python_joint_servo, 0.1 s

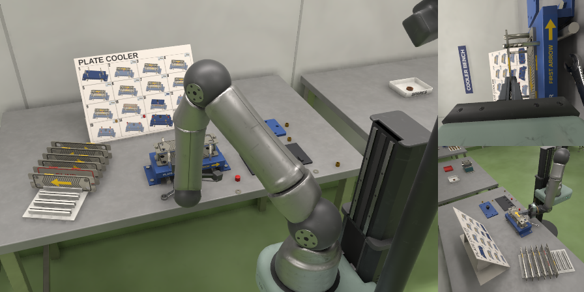R joints 47 40 -5 134 54 -83 86, 199 -489 103, -25 -97 -1, 0 2 -100, 2. Torso joints 462. Camera 461 558 856, -27 -77 -57, -95 32 2
arm.servo_j([0.828, 0.697, -0.080, 2.338, 0.945, -1.451, 1.507])
arm.gripper.move(0.002)
torso.move(0.462)

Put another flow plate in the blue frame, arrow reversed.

arm.servo_j([0.835, 0.685, -0.074, 2.340, 0.947, -1.408, 1.484])
arm.gripper.move(0.000)
